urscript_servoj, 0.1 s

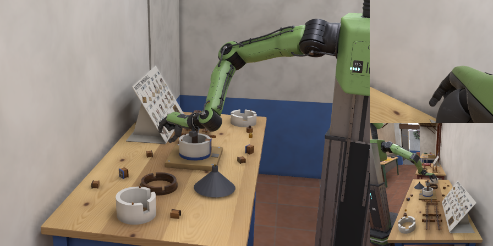R joints -43 71 96 -91 129, 204 -686 958, -14 -57 -81, -7 -81 58, 24, tips 15 19 124, 15 74 126, 7 43 74, -10 40 66. Torso joints 810. Base. Camera 1755 190 1643, -84 -43 -34, -45 89 0
servoj([-0.7526, 1.2381, 1.6836, -1.5929, 2.2556])
rq_move(191)
set_thumb([0.015, 0.019, 0.124])
set_index([0.015, 0.074, 0.126])
set_middle([0.007, 0.043, 0.074])
set_ring([-0.010, 0.040, 0.066])
set_torso([0.810])
set_base([0.000, 0.000, 0.0000])

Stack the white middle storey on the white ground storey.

servoj([-0.7204, 1.2400, 1.5842, -1.4416, 2.2754])
set_thumb([0.015, 0.020, 0.124])
set_base([0.000, 0.000, -0.0005])
